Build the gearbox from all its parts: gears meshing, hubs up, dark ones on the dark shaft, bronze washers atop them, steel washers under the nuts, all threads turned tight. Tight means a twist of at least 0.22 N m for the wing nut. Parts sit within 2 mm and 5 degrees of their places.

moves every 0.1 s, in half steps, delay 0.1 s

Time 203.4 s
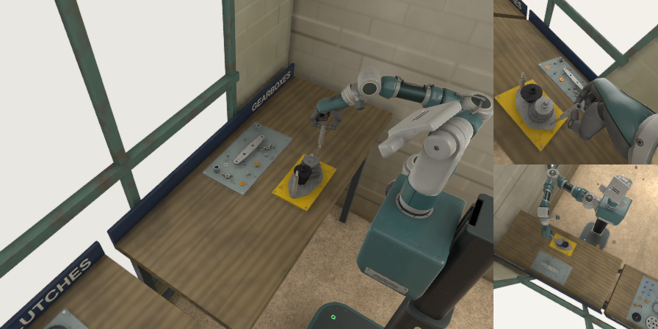C547 R566727500492599490403494524004t518533607i518558609m507545563r490542556l478541551e673690480

hold
R500514498
R500534498
R501556496
R501570496
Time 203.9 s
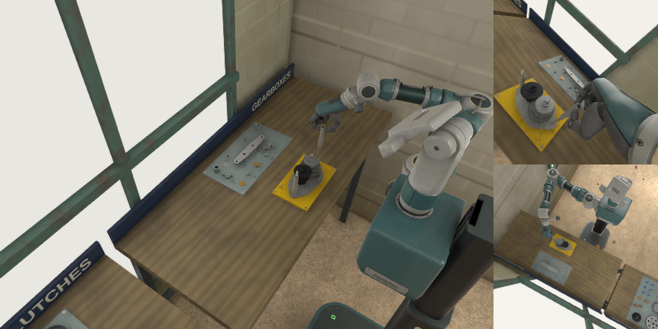C547 R566731500492599490403494524004t518533607i518558609m507545563r490542556l478541551e673690479

R500580496502500500500
R500580498
R500572496
R500558498
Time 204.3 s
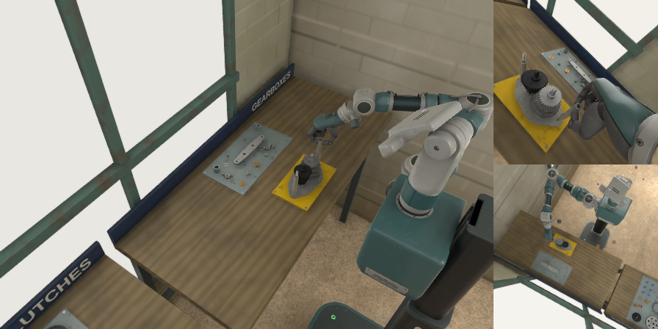C547 R566747500492599490403494524004t517533607i518558609m507545563r490542556l478541551e673689479

R500540496
R500524498
R500512496
hold
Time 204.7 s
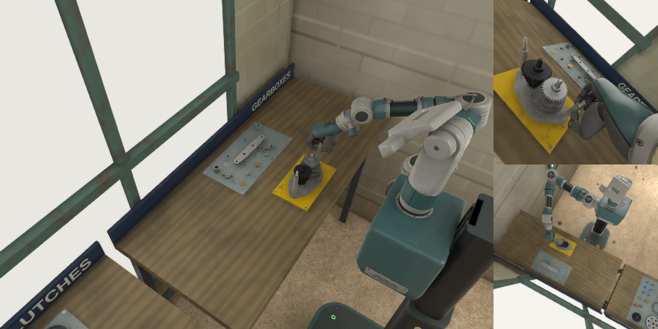C547 R566754500492599490403494524004t517533607i518558609m507545563r490542556l478541551e672689480

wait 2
Rt500501499i501497498
Rt499500500i500499500
Rt500499500i500501500
Rt500498500i500502500
Rt501497500i500503500
Rt500497500i499503500
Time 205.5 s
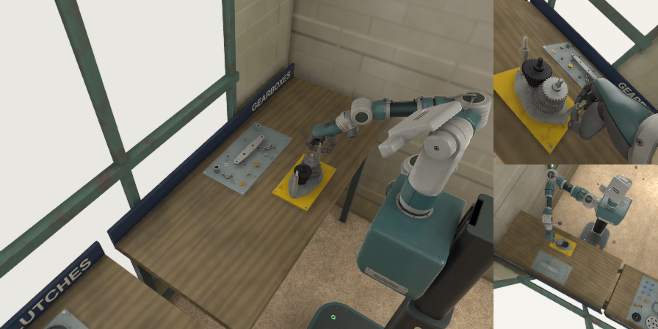C547 R566754500492599490403494524006t517531607i518560609m507545563r490542556l478541551e672689480

R500498498t500492501i499509499m500499504r500500503l500500502
Rt499494500i499509499m500500506r500499504l500499503
Rm500500506r500497504l501498506
Rm499500506r500499505
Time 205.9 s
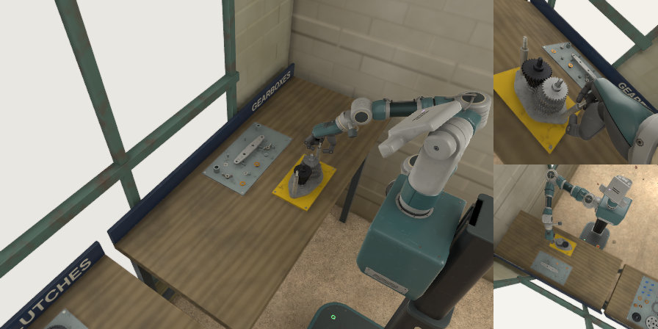C547 R566754500492599490403494524017t517524607i517569608m507545568r490542559l478541553e672689481

R500490498m499499505l500500503
R500476496r500500504l500500502
R500452496m500499502r500500502l500500502
R498430496500498500500r500500502
